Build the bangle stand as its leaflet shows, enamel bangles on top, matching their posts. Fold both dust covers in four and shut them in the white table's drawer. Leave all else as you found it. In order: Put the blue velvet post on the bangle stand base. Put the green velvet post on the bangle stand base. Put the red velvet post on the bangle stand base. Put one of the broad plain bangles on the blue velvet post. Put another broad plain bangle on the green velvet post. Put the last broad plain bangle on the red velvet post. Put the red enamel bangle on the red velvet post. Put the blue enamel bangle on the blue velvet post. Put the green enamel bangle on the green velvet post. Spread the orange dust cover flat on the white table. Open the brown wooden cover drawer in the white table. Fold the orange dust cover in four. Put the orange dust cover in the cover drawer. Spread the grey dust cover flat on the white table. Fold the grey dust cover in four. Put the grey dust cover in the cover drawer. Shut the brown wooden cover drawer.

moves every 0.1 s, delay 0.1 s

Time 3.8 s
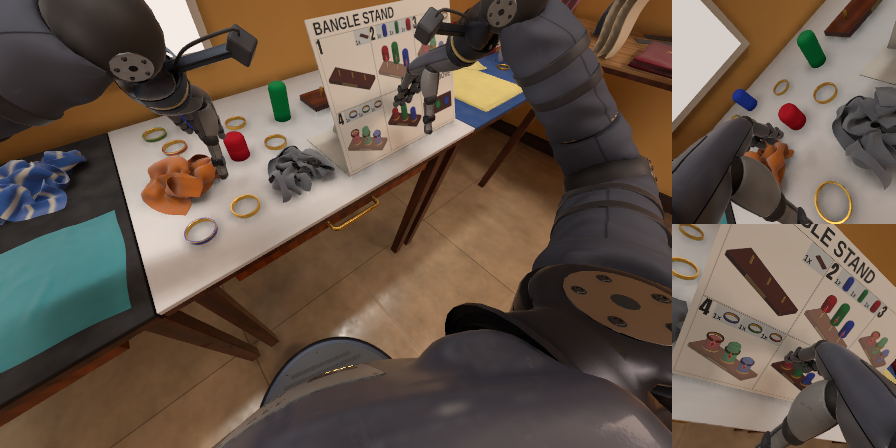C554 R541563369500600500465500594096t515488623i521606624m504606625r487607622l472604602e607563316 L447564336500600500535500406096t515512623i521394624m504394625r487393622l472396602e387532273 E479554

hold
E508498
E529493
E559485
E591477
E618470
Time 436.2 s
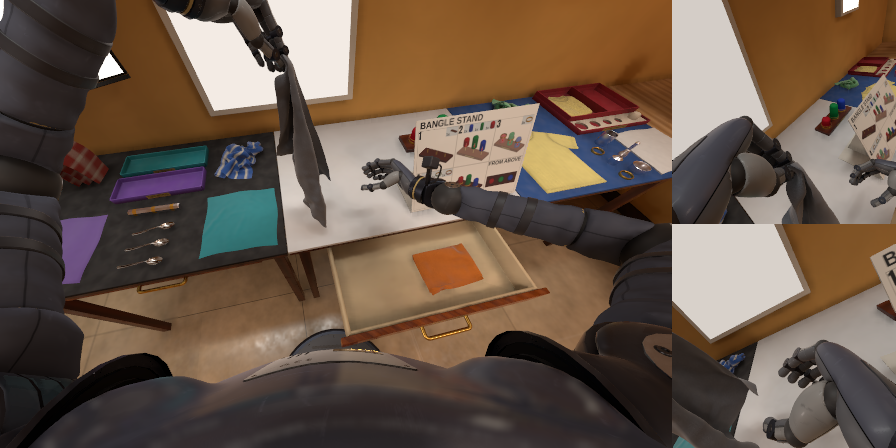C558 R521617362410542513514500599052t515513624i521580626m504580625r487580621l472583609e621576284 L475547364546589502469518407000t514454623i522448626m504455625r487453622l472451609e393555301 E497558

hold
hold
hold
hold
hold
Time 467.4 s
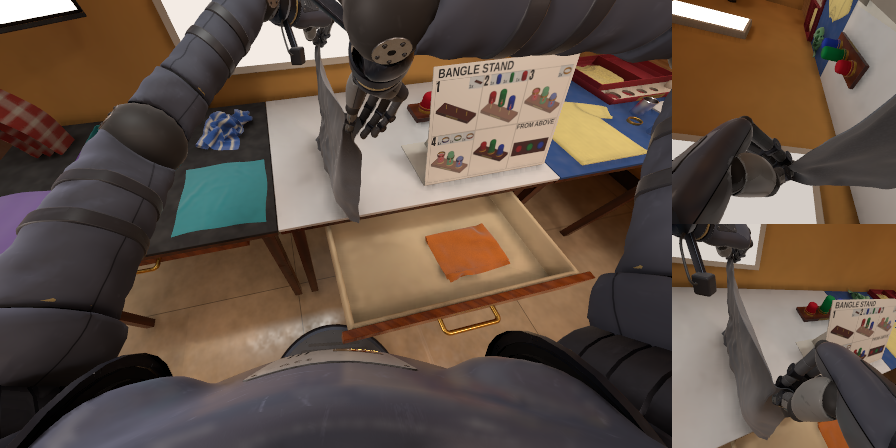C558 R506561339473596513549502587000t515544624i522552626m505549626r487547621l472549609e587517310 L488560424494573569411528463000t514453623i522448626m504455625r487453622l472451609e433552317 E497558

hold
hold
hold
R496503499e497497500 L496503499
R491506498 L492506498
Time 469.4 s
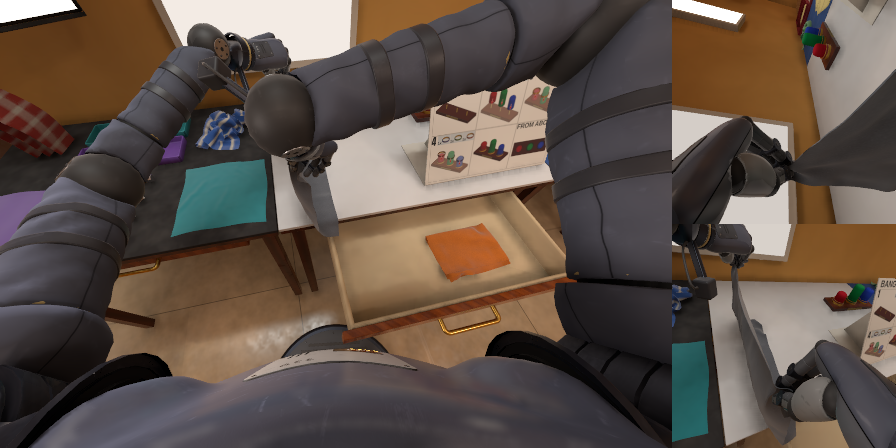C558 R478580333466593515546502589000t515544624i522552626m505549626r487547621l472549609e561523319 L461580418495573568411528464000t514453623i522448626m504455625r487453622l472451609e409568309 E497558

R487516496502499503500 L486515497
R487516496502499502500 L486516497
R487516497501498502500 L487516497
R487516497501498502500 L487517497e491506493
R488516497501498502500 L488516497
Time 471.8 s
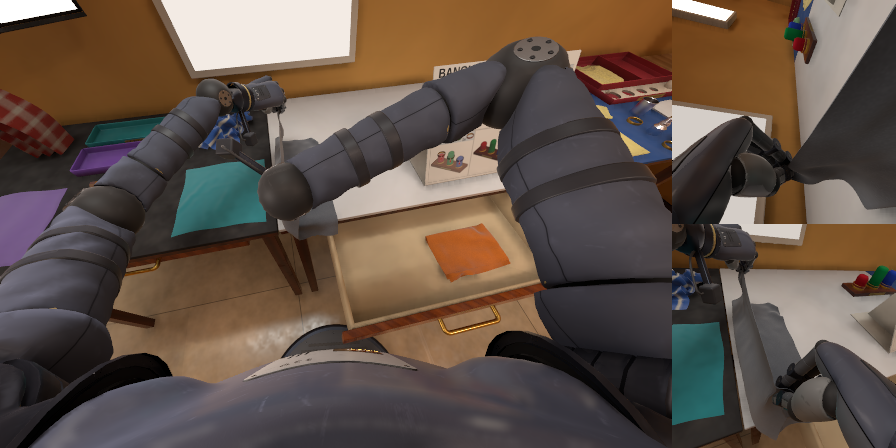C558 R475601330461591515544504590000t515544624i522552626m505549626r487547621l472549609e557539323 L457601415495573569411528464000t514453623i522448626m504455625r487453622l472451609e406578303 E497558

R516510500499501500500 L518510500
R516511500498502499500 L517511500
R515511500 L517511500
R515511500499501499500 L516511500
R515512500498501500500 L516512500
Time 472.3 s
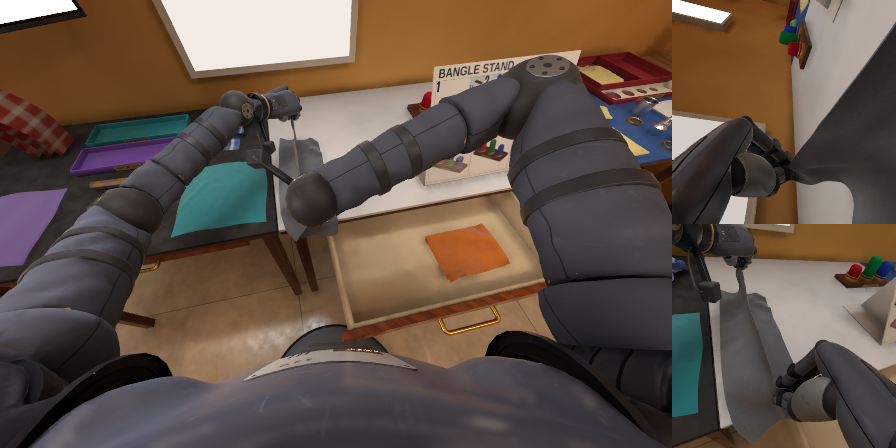C558 R484607330462592514546505589000t515544624i522552626m505549626r487547621l472549609e564542323 L467607416495573569411528464000t514453623i522448626m504455625r487453622l472451609e411581305 E497558

R514513500498501500500 L516513500
R513513501499502499500 L515513501
R512515501499501499500e507505499 L513514501
R511516500e508504499 L511516501
R510517501 L510517501
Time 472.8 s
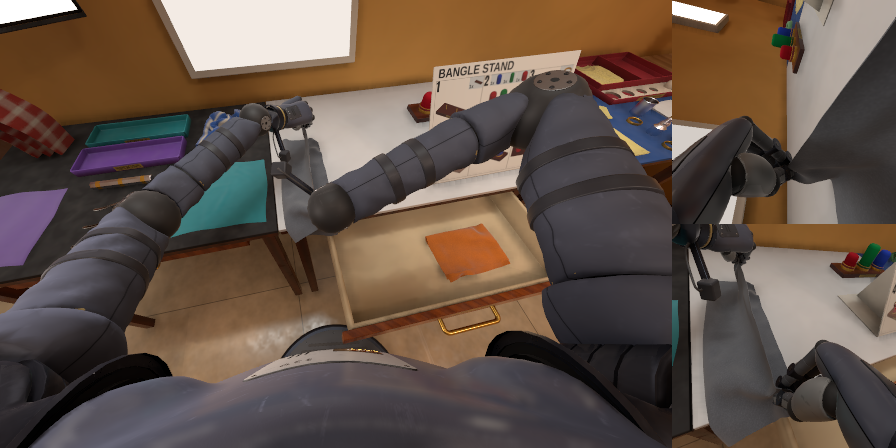C558 R491615330463592512547507588000t515544624i522552626m505549626r487547621l472549609e570546323 L475615416495573569411528464000t514453623i522448626m504455625r487453622l472451609e418584306 E497558

R509517501 L509517501
R507516501 L508516500
R506514500500501500500 L506514500
R504511500 L504511500
R502508500e503511499 L502507500
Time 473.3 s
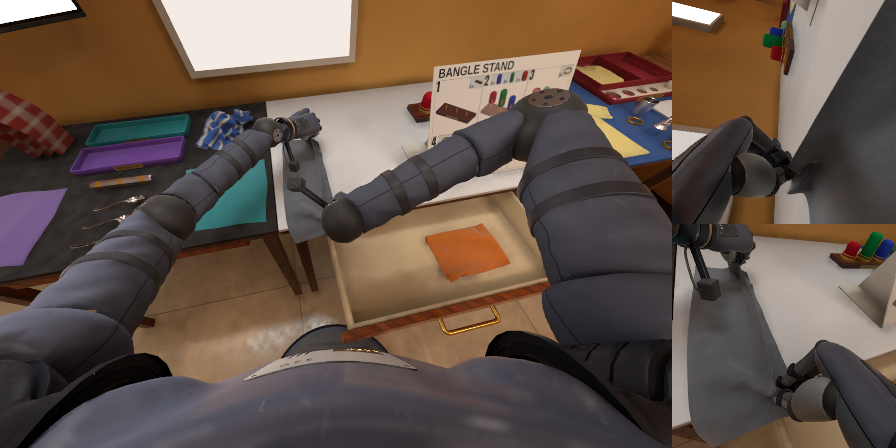C558 R494623331463592512548507588000t515544624i522552626m505549626r487547621l472549609e572551322 L479623416495572569411528464000t514453623i522448626m504455625r487453622l472451609e422587306 E497558

R501504500 L501504500
R501501500
hold
L500499500
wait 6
R501500500 L502500500500499500500
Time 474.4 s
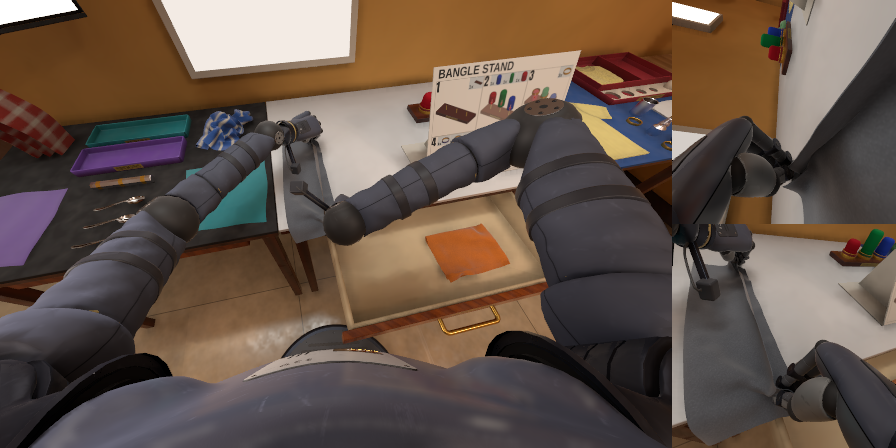C558 R495625331463592512548507588000t515544624i522552626m505549626r487547621l472549609e573553322 L479624417495573569411528464000t514453623i522448626m504455625r487453622l472451609e423588306 E497558

R503500501 L504500501
R506500501 L506500501
R506500501 L506499501
R504500501500499500500 L504499501
R503500501 L502500500
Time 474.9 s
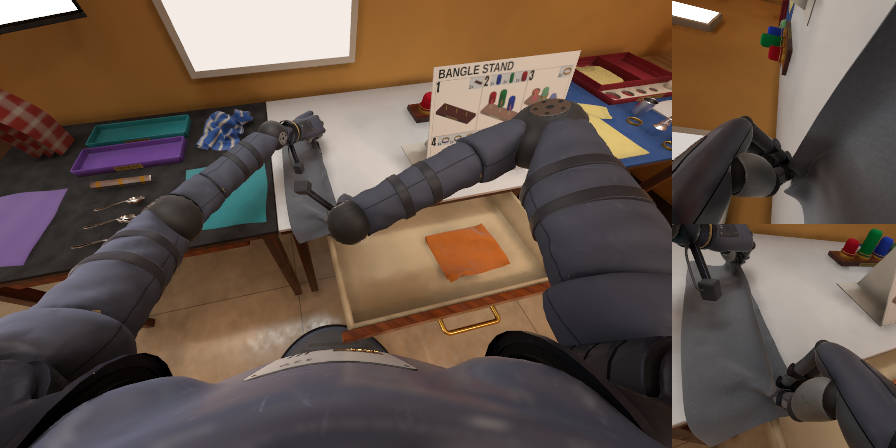C558 R497625331463592512548507588000t515544624i522552626m505549626r487547621l472549609e576553321 L481624417494573569411528463000t514453623i522448626m504455625r487453622l472451609e425588307 E497558

L501500500
L501500500
R500500500
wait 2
Rt505533481i497480490m500490494r500503501l500502500 Lt506470482i497520490m500506495r500497500l500497500
Rt502511493i499496496m499503497r499511501l499510501 Lt503492495i499505497m499491501r500489501l499491501
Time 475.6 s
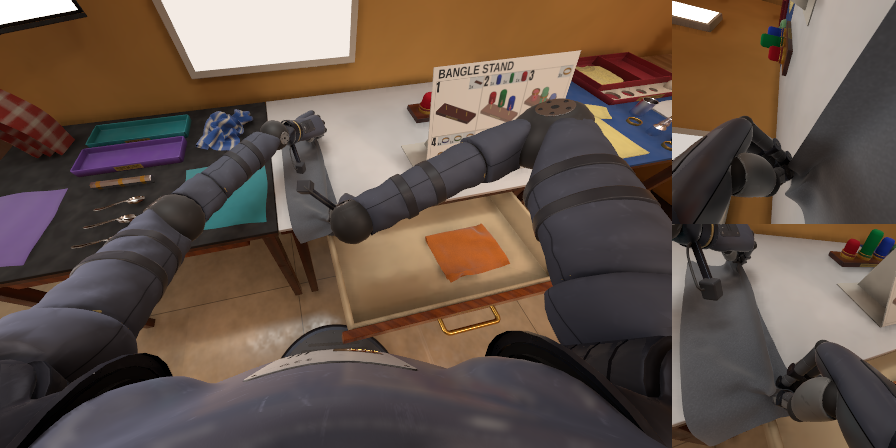C558 R498625332463592512547507588000t515544624i522552626m504549626r487547622l472550609e576553321 L482624417494573569411528463000t514453623i522448626m504455624r487452622l472451609e426588307 E497558

Rt500489500i499511500m500515500r499517501l500516500 Lt501515501i500489500m500484501r499485501l500482500
Rt500482501i499516501m501514500r500516500l500518500 Lt501522502i499486499m501480502r500485500l501484500
Rt500479501i499514499m501516500r501511499l501511499 Lt501525502i498485499m500486501r500489499l501489499
Rt500488501i499507499m500507500 Lt500513501i499492499m501492500l501495499
Rt500497500i500500499 Lt500503500i499498500
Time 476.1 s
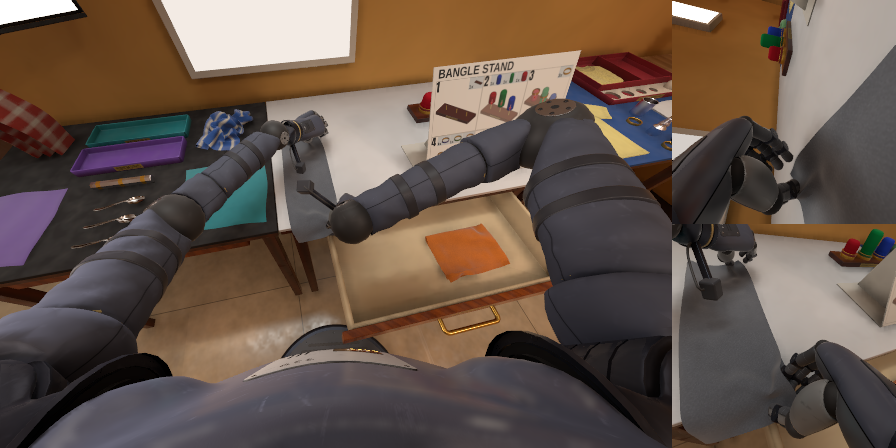C558 R498625332463592512547507588027t515526624i521568625m504567625r487567622l472569609e576553321 L482624417494573569411528463027t515475624i521432625m503435625r487433621l472432609e426588307 E497558

Lt500498500l500499500
Rm500499500
Rt500501500 Li500501500
hold
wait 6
R506500500 L500495499499500500500
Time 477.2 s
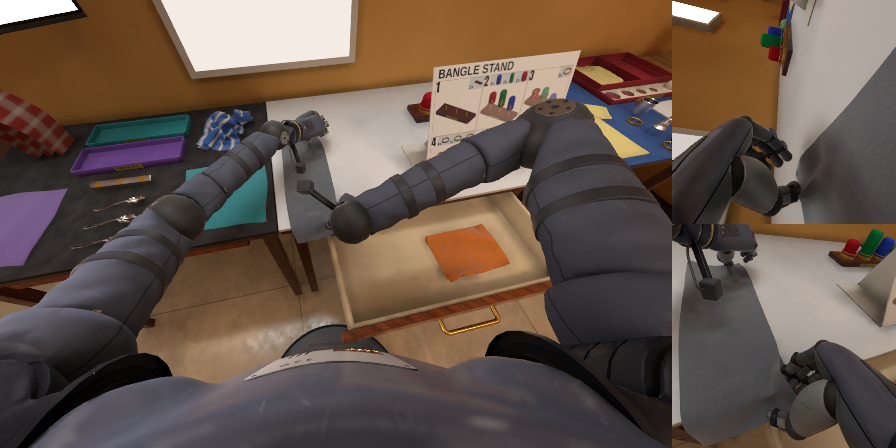C558 R498625332463592512547507588025t515527624i521567625m504567625r488567621l472569609e576553321 L482624417494573569411528463025t515473624i521433625m504433625r487432621l472431609e426588307 E497558

R512500500 L499490499
R515500499 L499487499
R515499499 L500487499
R514499500500501500500e514495496 L499488499500501500500
R512500500 L499489499
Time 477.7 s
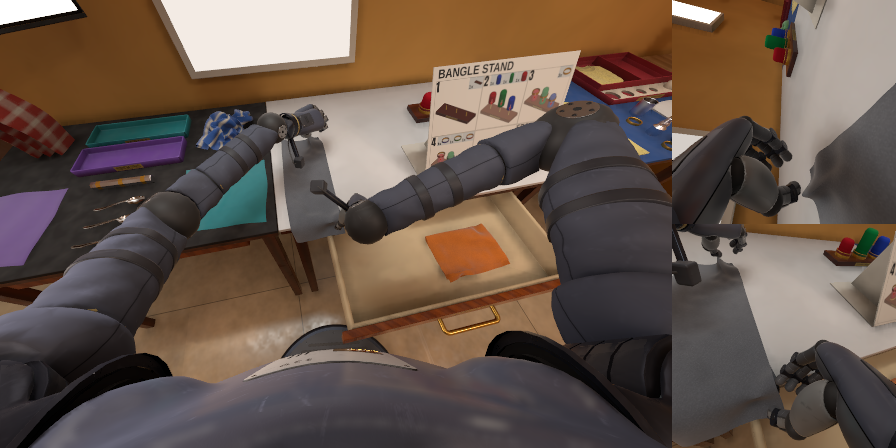C558 R505624332463592512548507588025t515527624i521567625m504567625r488567621l472569609e584552319 L482618417495573568411528464025t515473624i521433625m504433625r487432621l472431609e423586308 E497558

R507500500 L499493499
hold
R501500499
hold
Rt500495500i500505500m500505500r500505500l500505500 L500499499t500505500i500495500m500495500r500495500l500494500
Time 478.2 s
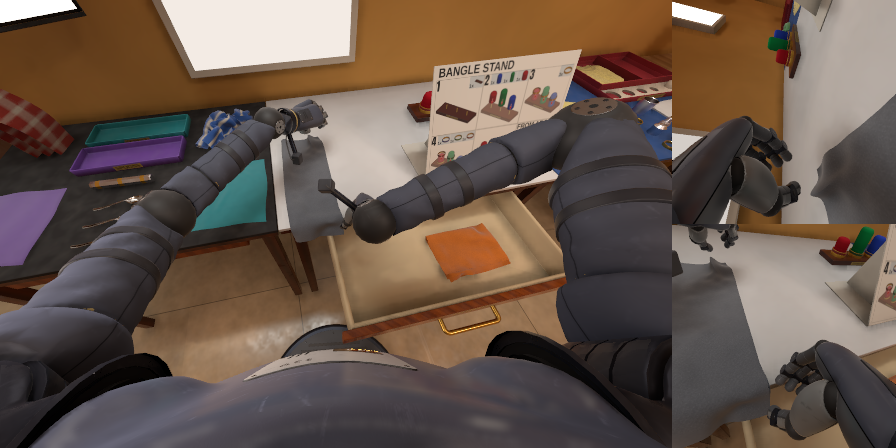C558 R507624331463592512548507587025t515527624i521567625m504567625r488567621l472569609e586551318 L481616416495573568411528464025t515473624i521433625m504433625r487432621l472431609e423585308 E497558

R501499498502498500500t500487500i500513500m500513500r500512500l500513500 L498495494500499498500t500514500i500486500m500487500r501487500l500487500e490499496
R503497495503497500500t500479500i500520500m500518500r500519500l499521500e507506497 L494490487500498495500t500521500i500479500m500479500r500479500l500482500
R504496492505496500500t500479500i500521500m500520500r500517501l500520498e509512495 L491485479500497493500t500521500i500480500m500480500r500480500l501483499
R505496490507495500500m500514500r500515500e508512495 L490482473500496492500r500487500
R505496490508495500500m500508500e509513495 L489481471501496492500
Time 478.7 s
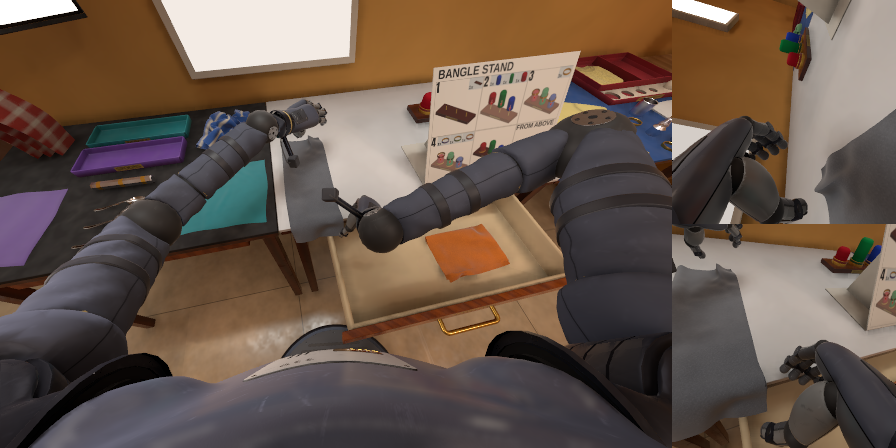C558 R509623329463591517542500591072t515503624i521591626m504590625r488589622l472593608e589555316 L478610408499573568416536460073t515497624i521409625m504409625r487409622l473408608e412589302 E497558

R505496491507495500500e511516493 L489483470501496491500l500497499
R504497492507494501500 L490485469500496490500
R503498492508494501500e509511494 L492489468500496490500
R502499494509494500500e508516493 L493494466500496490500
R501500496510493500500e507512494 L493498465500495489500
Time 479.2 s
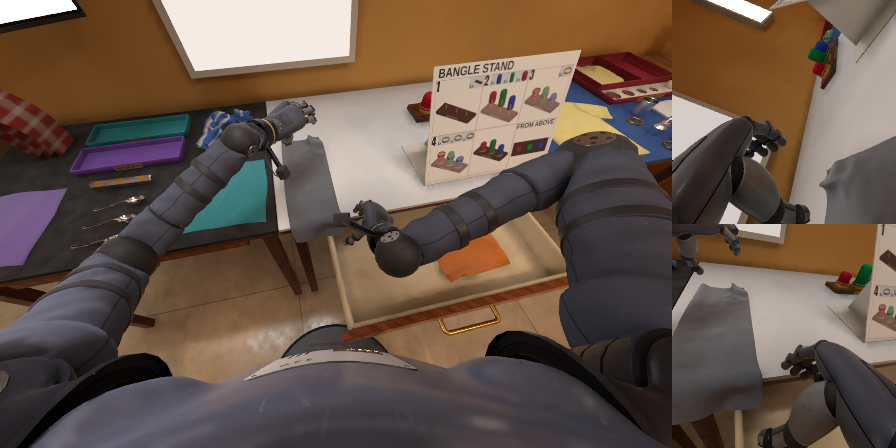C558 R511621325460587528531484594077t515501624i521593625m504593625r488594622l472593608e595562313 L473602388508572569429553454076t515499624i521408625m504408625r487407622l473406607e402600287 E497558

R500501497510493500500e508513493 L494500465500495488500
R499501497511493500500e509516492 L495502465500495488500
R499501497511492500500 L496503465500495488500
R498501497510492500500e508511492 L496503465500494488500
R498501497510493500500e509516489 L496503464501494488500
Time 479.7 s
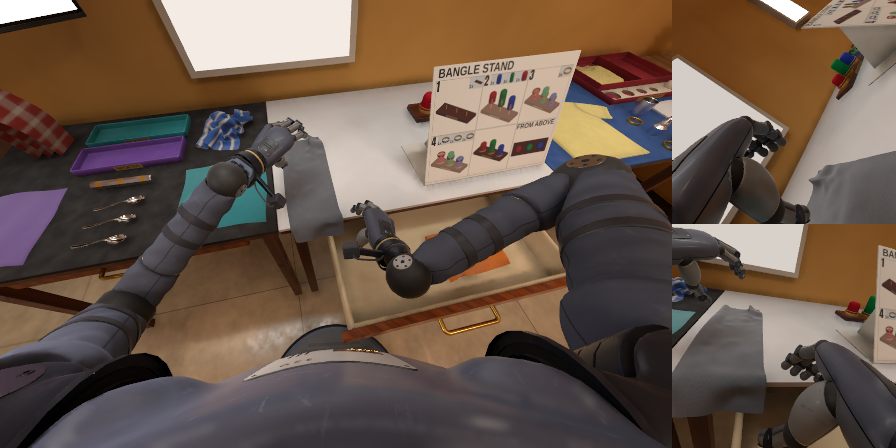C558 R510622323455581537518467593077t515501624i521593625m504593625r488594622l472593608e599569309 L471603370517569571447567448076t515499624i521408625m504408625r487407622l473406607e401614267 E497558

R498502498510493500500 L497504464501495488500
R497502498510493500500e506512491 L498505465500495488500
R496501498511493500500e509515488 L499506465500495487500
R496502497511492501500e510515486 L500506464500495487500
R497502498510492501500e510511487 L501506464500494488500
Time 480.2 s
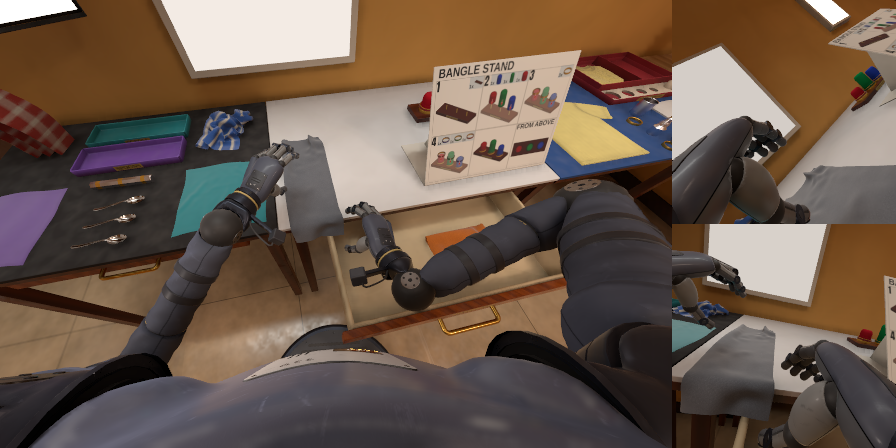C558 R508622322450573546505449586077t515501624i521593625m504593625r488594622l472593608e604577303 L470605350526563573470577444076t515499624i521408625m504408625r487407622l473406607e410626240 E497558

R497502499511492500500 L503507465501494487500
R496502499511492500500e507508490 L505509466501494487500
R495503498510493500500e506511489 L506511466500495488500
R495503499509493500500e503507493 L506513467500495489500
R495504501509494500500 L507517470500495490500
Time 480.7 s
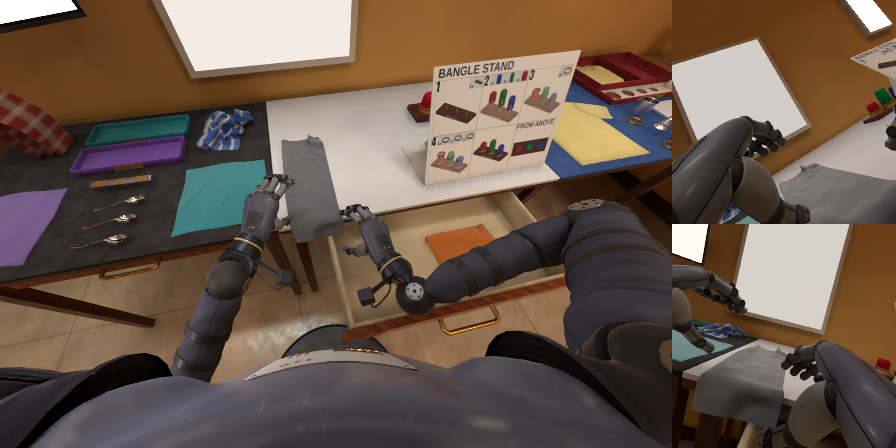C558 R505623322443563552493433574077t515501624i521593625m504593625r488594622l472593608e607581298 L472610331531555577495582443076t515499624i521408625m504408625r487407622l473406607e429627209 E497558

R495504502509494501500 L507521472500496490500
R495504502508494501500e501505496 L507526477500496490500
R495505503507495500500e502508493 L506530482500497491500
R496505503504497500500e500507496 L505530488500498495500
R497504504 L503528494
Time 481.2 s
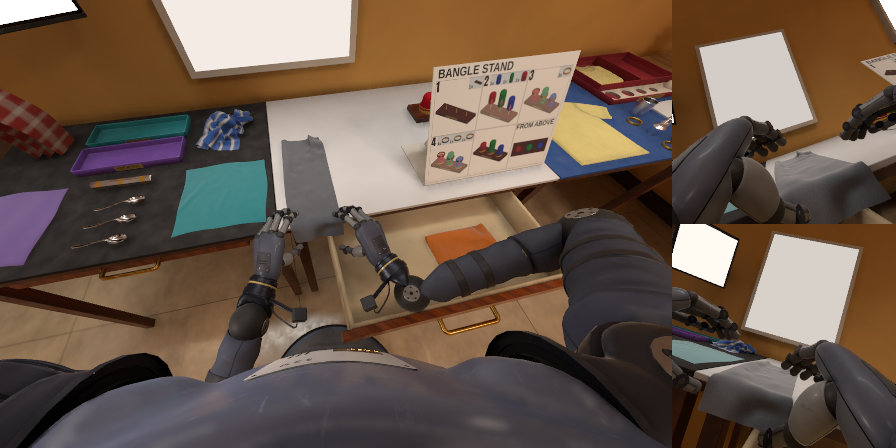C558 R502626324438556555487423563077t515501624i521593625m504593625r488594622l472593608e607584296 L475624319534550580512582444076t515499624i521408625m504408625r487407622l473406607e441620191 E497558

R497503503 L502522498
R498502502 L501514499
L501507500
hold
hold
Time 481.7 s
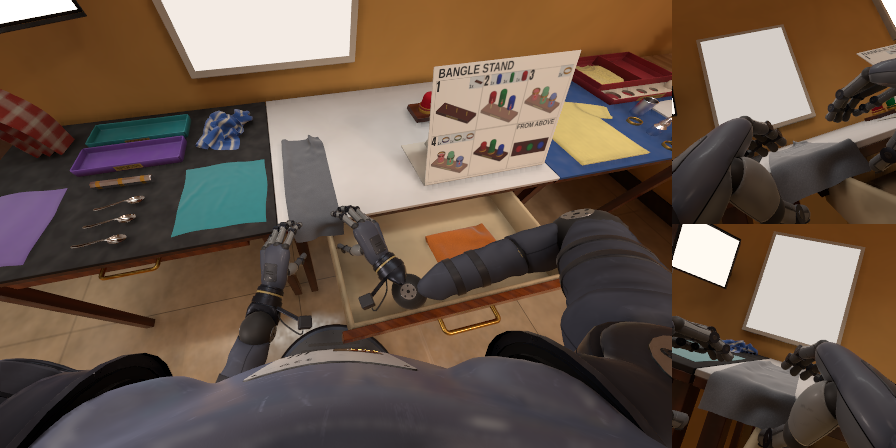C558 R502626324437556555487424563077t515501624i521593625m504593625r488594622l472593608e606585296 L476631318534550580512582444076t515499624i521408625m504408625r487407622l473406607e442619191 E497558

hold
L498500500503502500500
L495500501507503500500
L492500502509504500500
L490500502511504500500
L490501502512505501500
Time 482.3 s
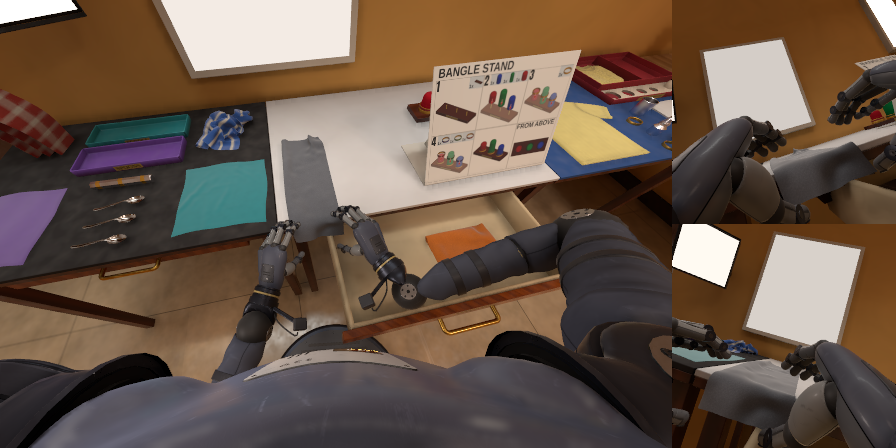C558 R502626324437556555487424563077t515501624i521593625m504593625r488594622l472593608e606585296 L474630319538541583509588453076t515499624i521408625m504408625r487407622l473406607e434621194 E497558

L491501502512505501500
L491500502512505500500
L491500502512505500500
L491501503511505501500
L492501503510504501500
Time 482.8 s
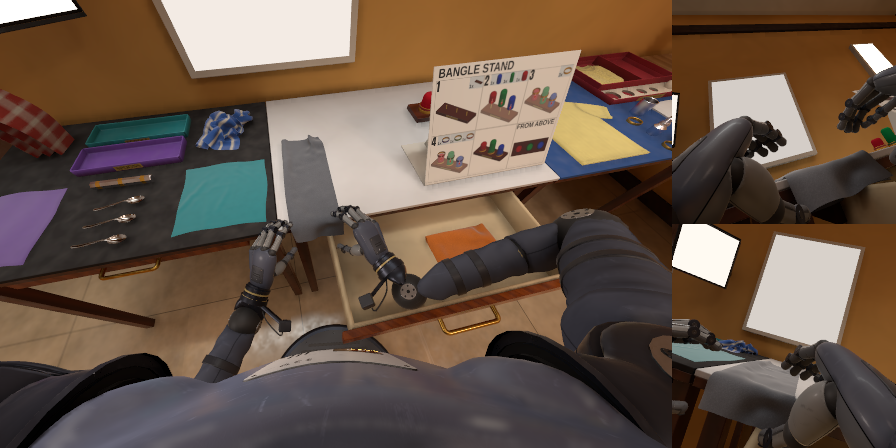C558 R502626324437556555487424563077t515501624i521593625m504593625r488594622l472593608e606585296 L469630320546521586505596474076t515499624i521408625m504408625r487407622l473406607e423623202 E497558

L494500502507503500500
L497500501504502500500
L499500500502501500500
hold
hold
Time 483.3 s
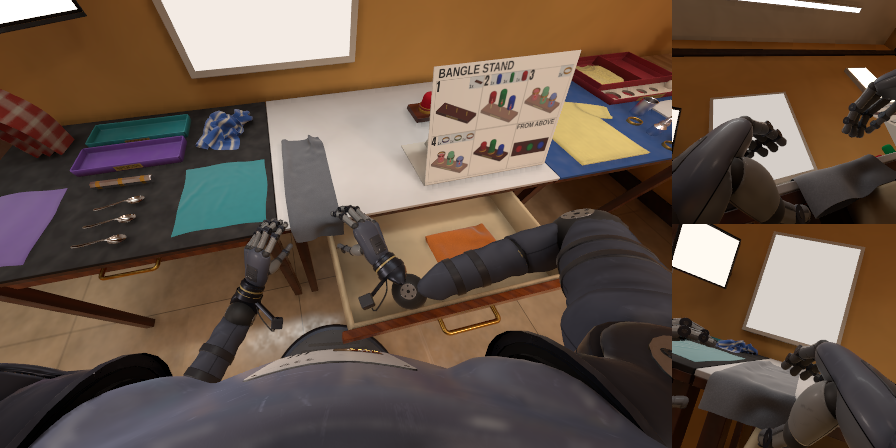C558 R502626324437556555487424563077t515501624i521593625m504593625r488594622l472593608e606585296 L467630321550513586504598483076t515499624i521408625m504408625r487407622l473406607e421624206 E497558

L500500501
L499500503
L499500504
L500500505
L500500506
L500500506
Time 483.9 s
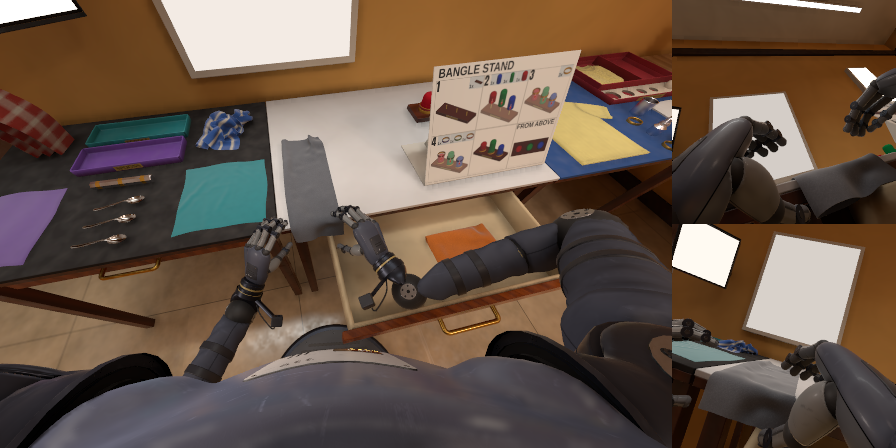C558 R502626324437556555487424563077t515501624i521593625m504593625r488594622l472593608e606585296 L466630323550513586504598483076t515499624i521408625m504408625r487407622l473406607e421625208 E497558

L500501505
L500500505
L499500506
L499500506
L500500505
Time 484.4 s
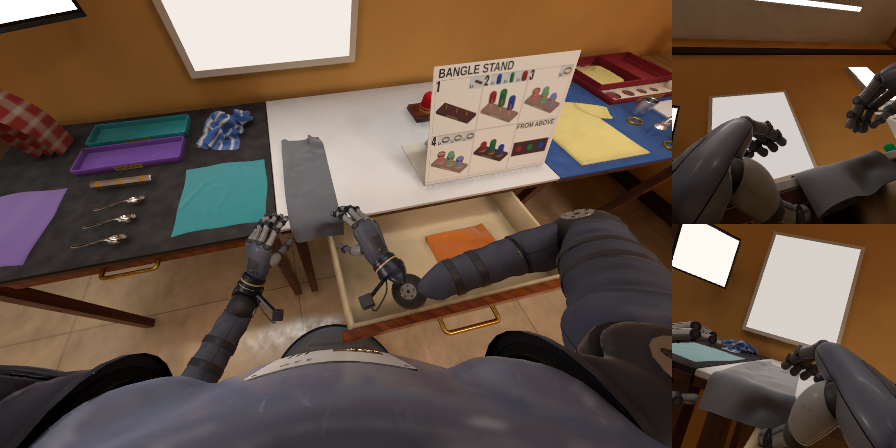C558 R502626324437556555487424563077t515501624i521593625m504593625r488594622l472593608e606585296 L466630326550513586504598483076t515499624i521408625m504408625r487407622l473406607e421626211 E497558

L501500505
L500500505
L500500506
L501500506500499500500
L502500505
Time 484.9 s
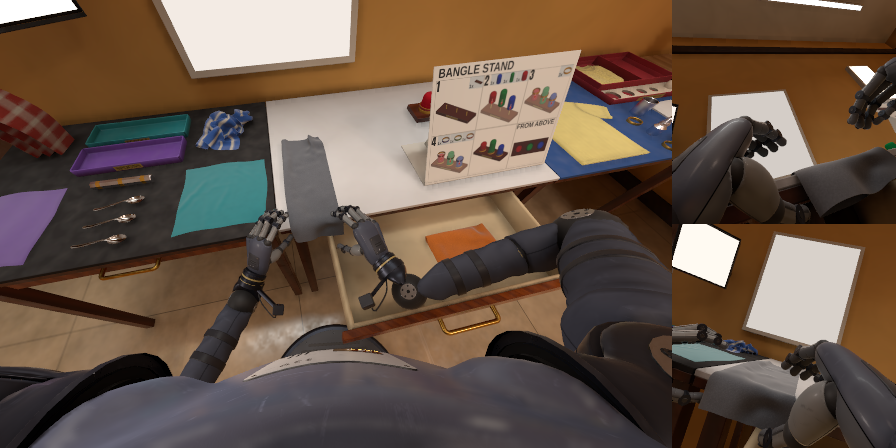C558 R502626324437556555487424563077t515501624i521593625m504593625r488594622l472593608e606585296 L466630329549513586504598483076t515499624i521408625m504408625r487407622l473406607e422627213 E497558

L502500504
L504499503
L505499502
L506500501
L506500500
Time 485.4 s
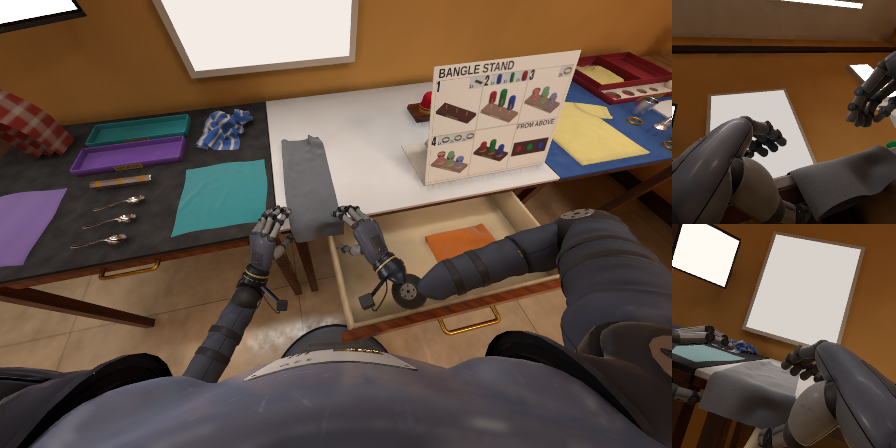C558 R502626324437556555487424563077t515501624i521593625m504593625r488594622l472593608e606585296 L468630331549513586504598483076t515499624i521408625m504408625r487407622l473406607e424628215 E497558

L505500500
L505499500
L505499500
L504500500
hold
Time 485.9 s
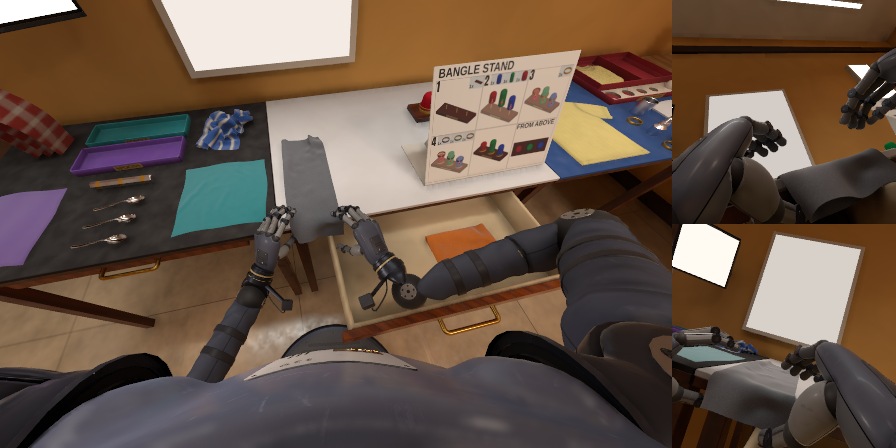C558 R502626324437556555487424563077t515501624i521593625m504593625r488594622l472593608e606585296 L471629331549513586504598483076t515499624i521408625m504408625r487407622l473406607e425628215 E497558

hold
hold
L501501497499500500500t500491500i500508500m500508500r500507500l500507502
L503502495497499500500t500487500i500513500m500512500r500512500l500511502
L503502494496498500500t500487500i500513500m500512500r500512500l500511501
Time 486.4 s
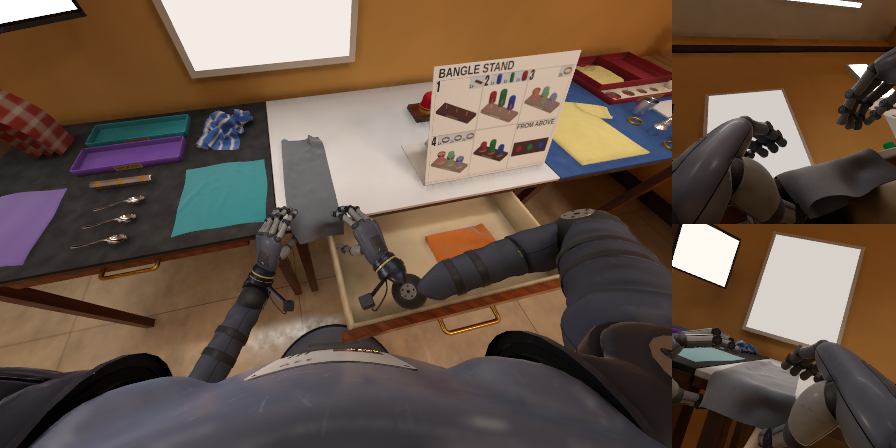C558 R502626324437556555487424563077t515501624i521593625m504593625r488594622l472593608e606585296 L472630330548516586504598480059t515491624i521418625m504417625r487416622l473415609e426628213 E497558

L503500494497498500500t500501500i500512500m500512500r500512500l500512500
L503501495497499500500i500511500m500512500r500512500l500511500
L502500496496498500500t500490499i500504499m500502499r500506500l500505500
L502499496495497499500t500496500i500502500m500502500l500502500
L503497496495497499500t500489500i500502500m500502500r500502500l500502500
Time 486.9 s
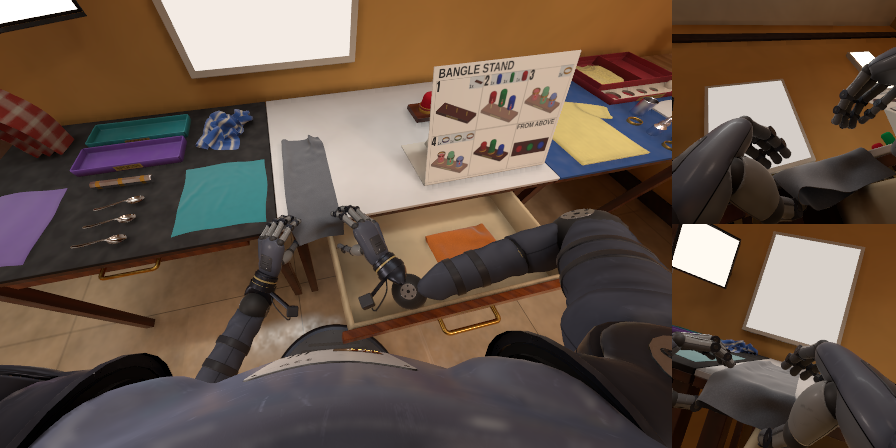C558 R502626324437556555487424563077t515501624i521593625m504593625r488594622l472593608e606585296 L474631328545521587505596474042t515484624i521428625m504426625r487427622l473425609e429627208 E497558

L504497497494498500500t501492499i500504500m500503500r500505500l500505500
L503496498494497500500t502474494i500513497m500507498r500506500l500505500
L503496498494497500500t500496500i501500500m500501500r500501500l499500500
L503496498494497500500t500492499i500504500m500503500r500504500l500504500
L502495498493497500500t499509503i500494502m500498501r500497500l500498500
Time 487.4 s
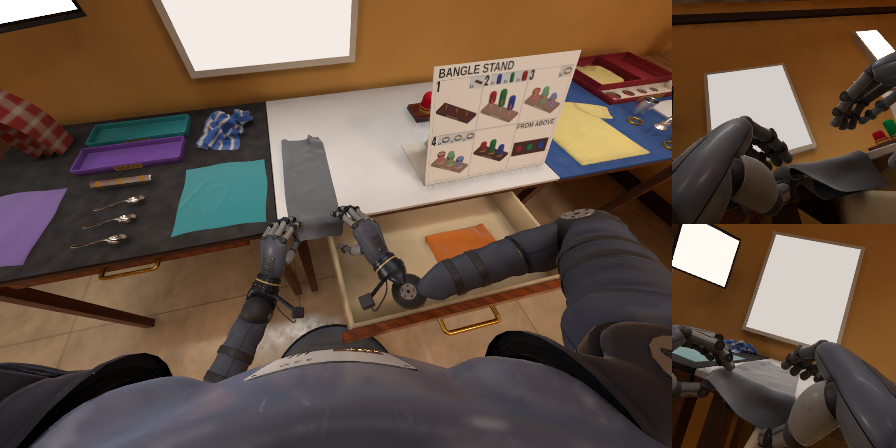C558 R502626324437556555487424563077t515501624i521593625m504593625r488594622l472593608e606585296 L475629326540533586507592462022t516470623i521434625m504432625r487433622l472431609e433625203 E497558

L501496498493497500500
L502496498493497500500
L502495498493497500500i500498500r500499500
L501494499493497500500l500499500
L500494500494497500500
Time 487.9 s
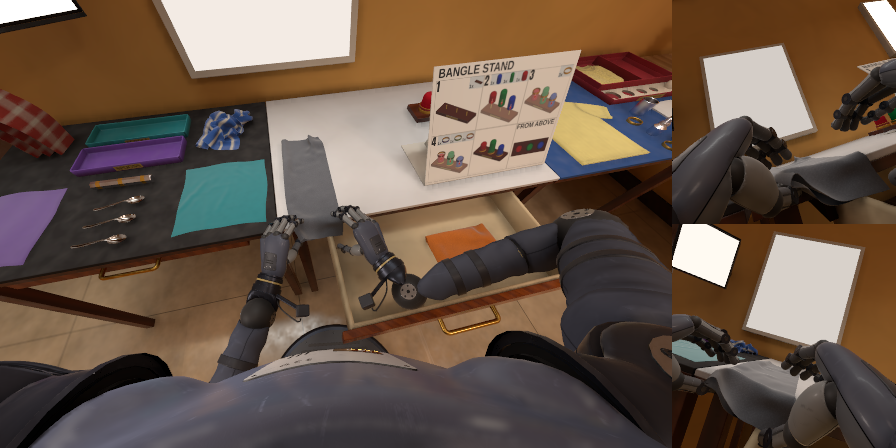C558 R502626324437556555487424563077t515501624i521593625m504593625r488594622l472593608e606585296 L476627325535543583510586451031t515476624i521430625m504430625r487429622l472428609e439624198 E497558

L500496500
L500498499499499500500
hold
L500500500
L500500501
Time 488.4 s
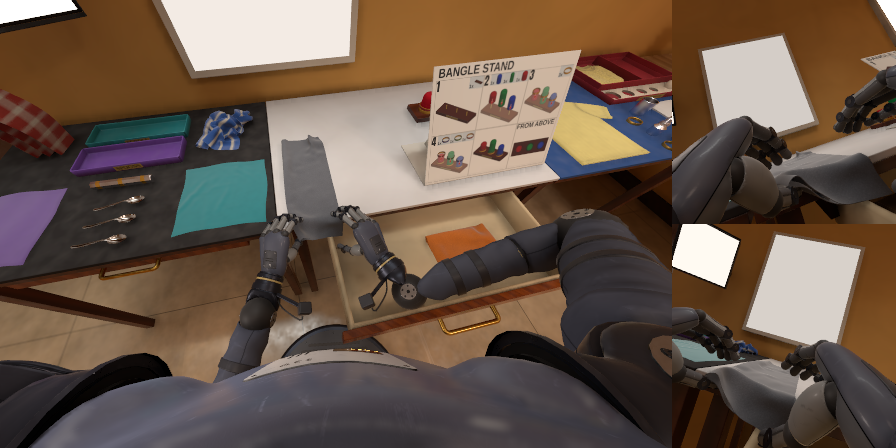C558 R502626324437556555487424563077t515501624i521593625m504593625r488594622l472593608e606585296 L476626325534546582511585448031t515476624i521430625m504430625r487429622l472428609e442623197 E497558

L500500504
L499500506
L499499507
L499500506
L500500504
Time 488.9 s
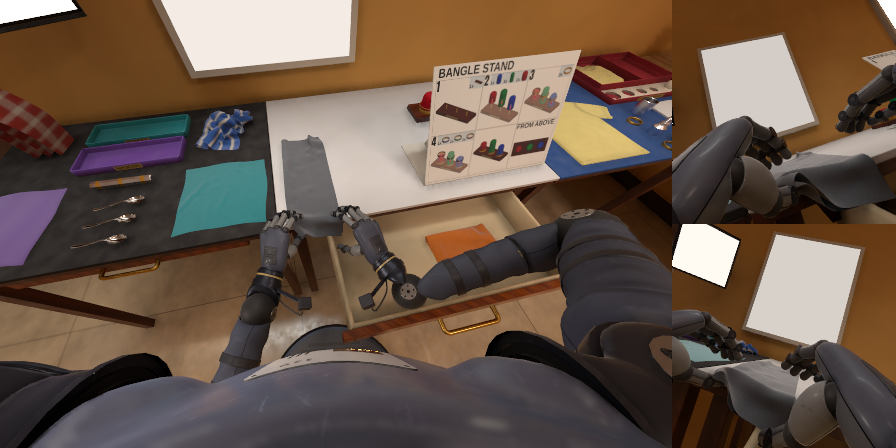C558 R502626324437556555487424563077t515501624i521593625m504593625r488594622l472593608e606585296 L475626328534546582511585448031t515476624i521430625m504430625r487429622l472428609e442625200 E497558

hold
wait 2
L500500499t500495500i500505500m500504500r500505500l500505500
L500500498
L500501498t500495500i500505500m500504500r500505500l500505500
Lt500495500i500505500m500504500r500505500l500505500
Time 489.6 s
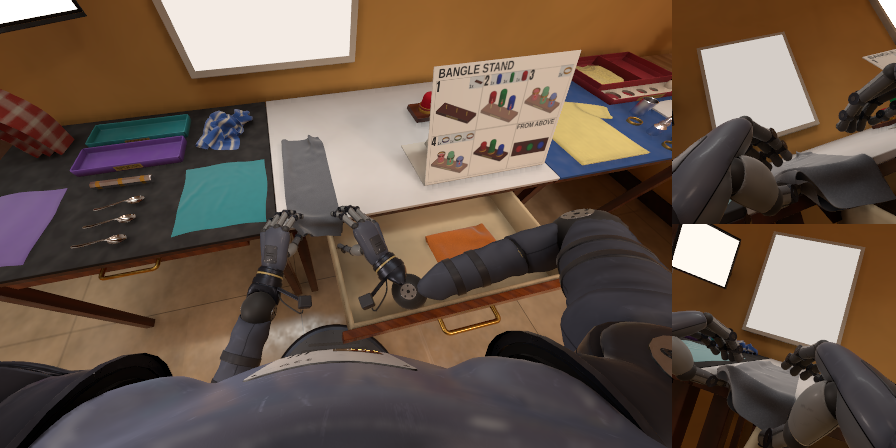C558 R502626324437556555487424563077t515501624i521593625m504593625r488594622l472593608e606585296 L476626328534546582511585448023t515472624i521434625m504434625r487434622l472432609e442624199 E497558

L500501499t500496500i500505500m500504500r500505500l500505500
L500500498t500496500i500505500m500504500r500506500l500506500
L500500498t500496500i500505500m500504500r500506500l500506500
L501500498t500495500i500505500m500504500r500506500l500506500
L501501499t500495500i500505500m500504500r500506500l500506500
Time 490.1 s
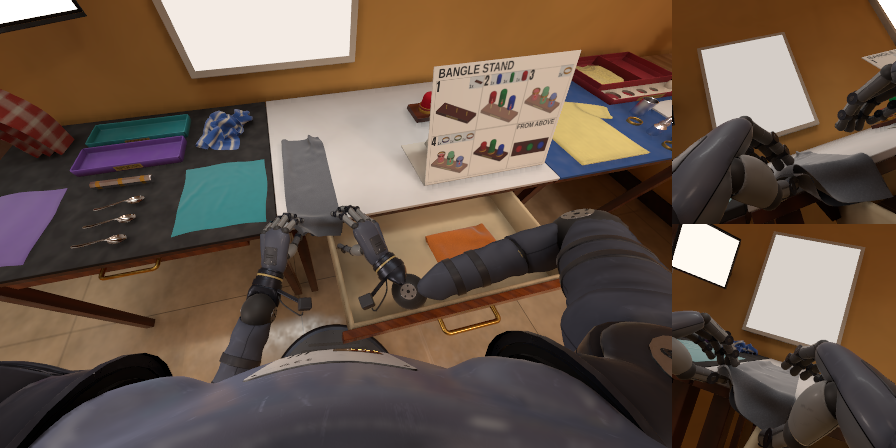C558 R502626324437556555487424563077t515501624i521593625m504593625r488594622l472593608e606585296 L476626327534546582511585448011t515466625i521441626m504439625r487442622l472440609e442624199 E497558

L500501499t500495500i500506500m500504500r500506500l501506500
L500501498t500495500i500506500m500504500r500506500l501506500
Lt500495500i500506499m500505500r500506500l500506500
Lt500494500i500507498m500505500
Lt500493499m500505500
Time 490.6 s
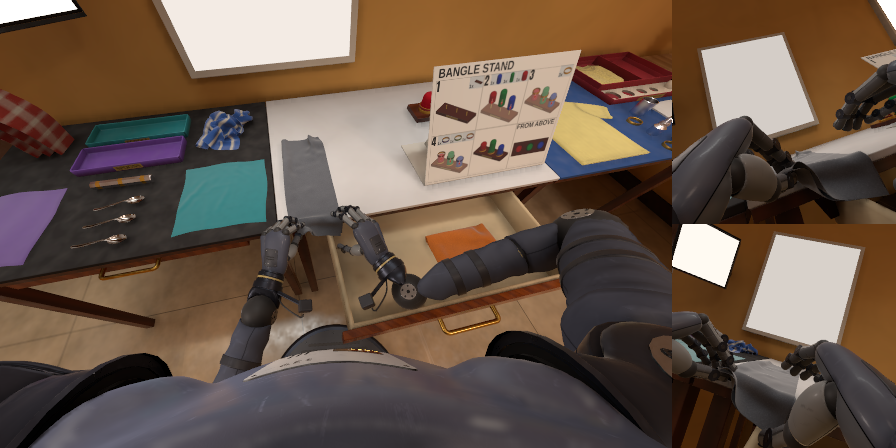C558 R502626324437556555487424563077t515501624i521593625m504593625r488594622l472593608e606585296 L476627326534546582511585448000t515461625i521447626m504446625r487451622l472449610e442624198 E497558

Lt500497499m500505500
Li499503499m500506499
Lt501488496i499506498m500503498
Lt503471488i498514494m500506496
Lt506458477i498522489m501510493
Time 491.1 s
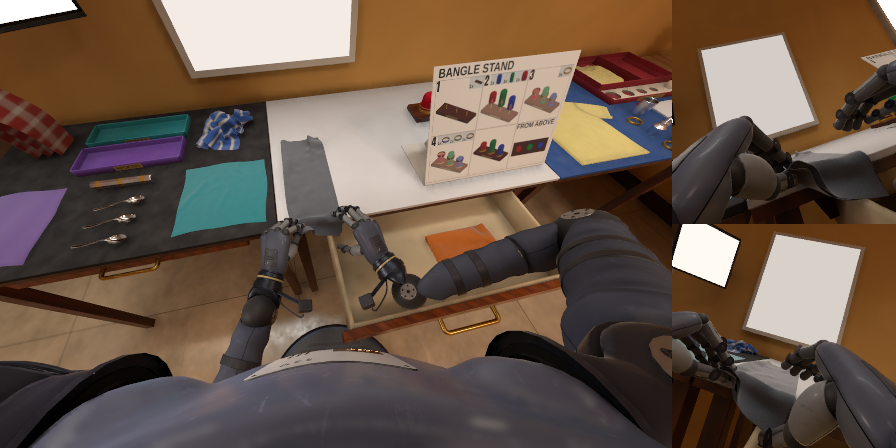C558 R502626324437556555487424563077t515501624i521593625m504593625r488594622l472593608e606585296 L476627326534546582511585448000t515461625i521448626m504449626r487453622l472451609e442624198 E497558

Lt507455473i497526487m501512493
hold
hold
hold
R501500503t500497500i500503500m500503500r500503500l500504498
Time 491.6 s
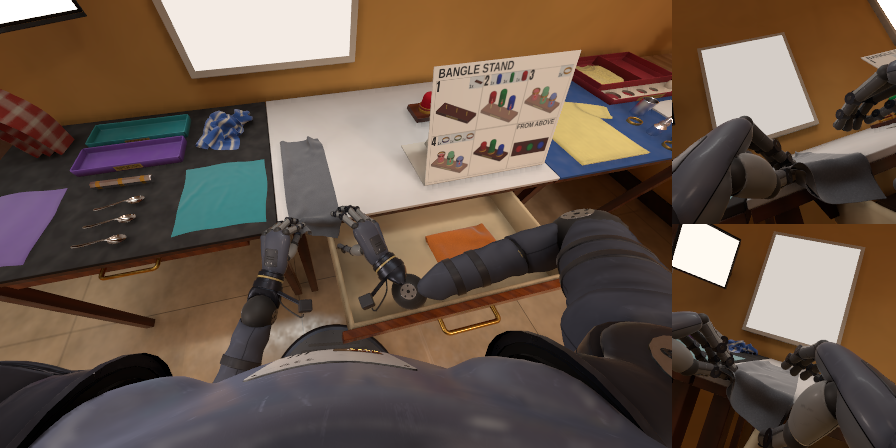C558 R502626324437556555487424563077t515501624i521593625m504593625r488594622l472593608e606585296 L476627326534546582511585448000t515458625i522447626m506447626r487453622l472451609e442624198 E497558

R503500505501500500500t500491500i500509500m500510500r500509500l500508496
R504500507502501499500m500509500
R505501509
R506502510502501500500l499505498
R505502510502502500500
